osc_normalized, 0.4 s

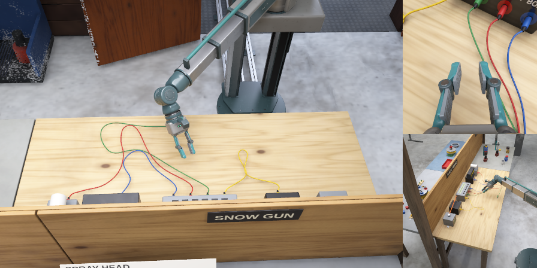R 763 -418 88, 63 33 -70, 51 -86 6, 28. Base. Camera 1583 -430 1328, -59 4 -81, 5 100 2

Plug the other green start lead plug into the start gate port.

[-0.483, -0.235, -0.008, 0.020, 0.027, 0.449, 0.42, 0.000, 0.000, 0.000]
